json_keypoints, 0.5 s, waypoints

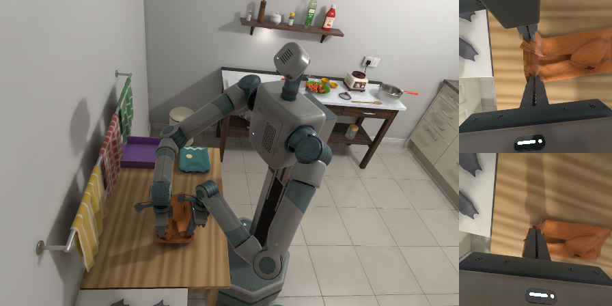R 608 95 125, 0 0 -100, -26 -97 0, 2. L 496 127 125, 20 -5 -98, -26 -97 0, 3. Base. Camera 811 823 1238, -41 -64 -65, -89 43 13
{"right": {"points": [607.7, 94.6, 244.5, 611.0, 105.6, 124.5, 605.2, 84.0, 124.5]}, "left": {"points": [471.3, 133.2, 242.6, 492.7, 115.8, 125.3, 498.5, 138.1, 125.3]}, "base": [0.0, 0.0, 0.000]}

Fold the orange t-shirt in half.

{"right": {"points": [592.6, 36.9, 277.8, 594.8, 46.7, 157.8, 589.5, 26.9, 157.9]}, "left": {"points": [456.3, 75.1, 276.5, 477.5, 58.7, 159.1, 482.8, 78.7, 159.1]}, "base": [-0.1, 0.0, 0.000]}
